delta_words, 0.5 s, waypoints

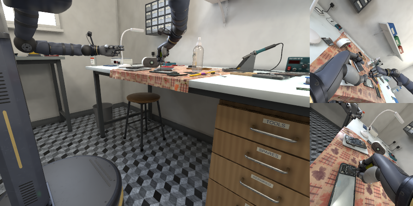R 39 41 968, -9 99 13, -53 -16 83, 0, tips 21 41 123, 25 56 126, 5 49 123, -10 43 56, -22 42 51. L -229 -49 1072, 85 0 -53, -53 0 -85, 35, tips 15 -22 124, 24 -72 125, 6 -72 125, -10 -40 66, -22 -39 59. Base. Camera 856, 0 29 96, 100 0 0

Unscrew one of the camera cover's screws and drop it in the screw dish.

R left 1 down 8 near 2 tipaway 0 open 24t493485502i499511499m501518503r500498506l501498505 L right 1 down 1 away 1 tipaway 0 close 1t500499500i500500500m500500500r500500500l500500499 B500500500
